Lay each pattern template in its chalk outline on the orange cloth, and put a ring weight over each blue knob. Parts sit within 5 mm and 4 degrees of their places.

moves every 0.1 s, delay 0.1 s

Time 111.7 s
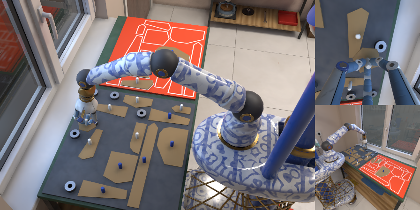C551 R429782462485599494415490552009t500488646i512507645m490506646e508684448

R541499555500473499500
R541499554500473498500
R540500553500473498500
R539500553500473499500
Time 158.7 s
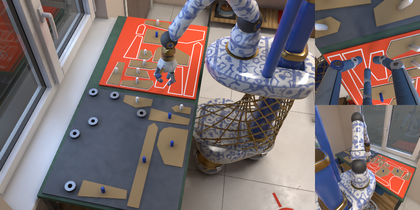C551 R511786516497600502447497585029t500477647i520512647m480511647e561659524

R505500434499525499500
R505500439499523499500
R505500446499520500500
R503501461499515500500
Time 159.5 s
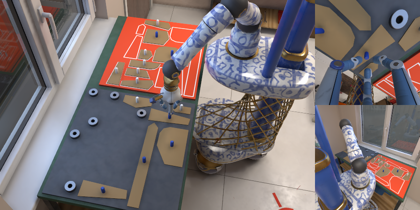C551 R515786475500600501497499600029t500477647i520512647m480511647e569670501

hold
R500501501t500503500i498499500m502499500
R500509500t500506500i496498500m504498500
R500518499
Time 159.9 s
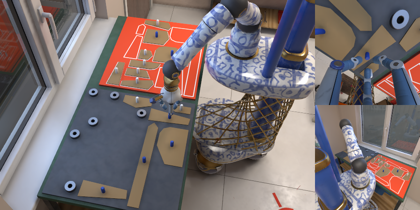C551 R515787475500600500497500600027t500479647i519511647m481511647e568670501

R500520499t500506500i496497500m504498500
R501516500t500506500i496497500m504497500
R501511500t500506500i496497500m504497500
R500507500t500506500i495498500m504497500
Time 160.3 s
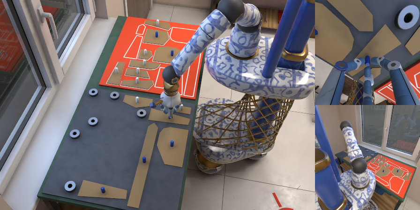C551 R515794475500600500497500600015t500486647i514508647m486508647e566674498

Ri498499500m505498500
Rt500505497i493496496m508496496
Rt500511493i485491491m516492490
Rt500516490i479488486m521489485
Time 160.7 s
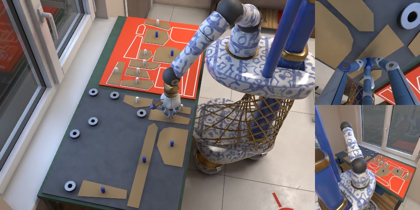C551 R515796475500600500497500600010t500489647i513507647m488507647e565675498

R500498500t500515491i480489487
R500489500m519490487
R500479501i480490487
R498472505500498500500
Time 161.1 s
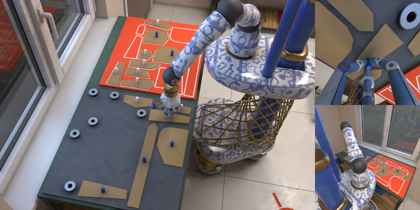C551 R515793475500600500497500600008t500491646i513506646m489506646e567672500

R496471511500496500500
R491478524500491500500
R486487538500486500500
R480494552500482499500
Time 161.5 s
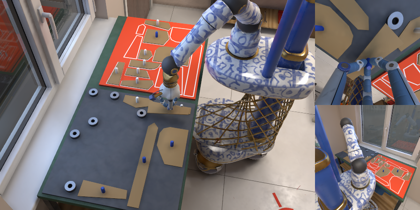C551 R512783482500600500487500599008t500491646i512507646m488506646e567665508

R478498561500478499500
R476500565500476500500
R476500565500476500500
R476499566501476500500
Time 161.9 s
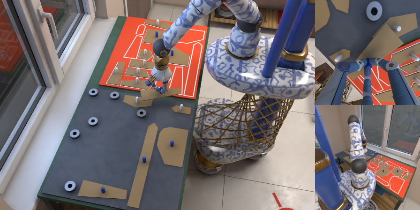C551 R503782508500600499457500590008t500491646i512507646m488506646e557662522

R476500566501476500500
R476500564500476500500
R476500565500476500500
R476500566500476501500
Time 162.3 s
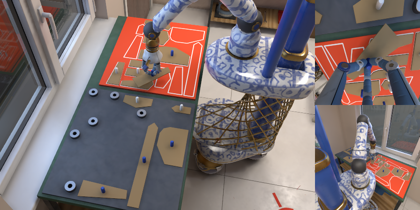C551 R492782535500600500428500570008t500491646i512507646m488506646e549663538

R476500565500476501500
R476500564500476500500t500513493i479491487m520490487
R476500565500476500500
R476500565500476501500
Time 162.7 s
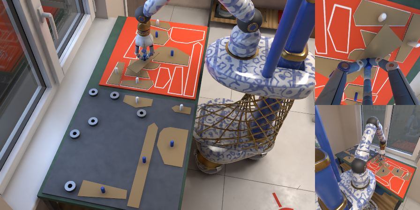C551 R482782563500600500409500541008t500491646i512507646m488506646e542668555

R476500564500477501500
R478500558500479501500
R481500552500481501500
R486500539500485501500
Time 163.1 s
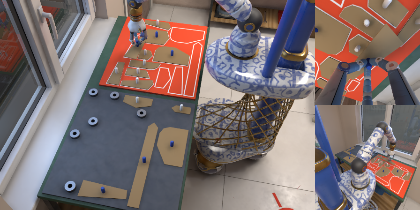C551 R473782589500600499400500509008t500491646i512507646m488506646e537677571

R491500525501490500500
R495500511
R498499504
R500499501500500501500
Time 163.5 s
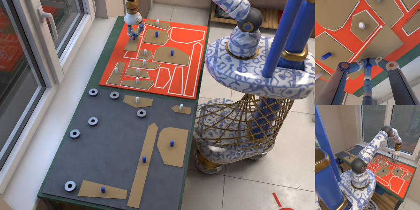C551 R469782599500600500400500497008t500491646i512507646m488506646e536681575

hold
hold
R501511500500502500500
R502522500499503500500
